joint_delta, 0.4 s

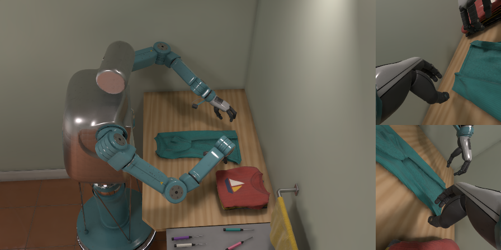R joints 56 22 -37 85 -119 76 140, 581 -103 847, 14 -3 -99, 29 96 2, 38, tips 15 21 124, 21 73 125, 4 73 125. L joints 91 41 -97 98 37 -39 46, 628 131 873, 31 0 -95, -79 55 -26, 43, tips 15 -18 124, 21 -76 126, 4 -76 125. Torso joints 245. Base. Camera 221 -1229 2220, 11 70 -71, 99 -14 2

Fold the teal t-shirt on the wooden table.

R518481508413507456442501t500501500i500500500m500500500 L485528515521474482529501t500499500i500500500m500500500
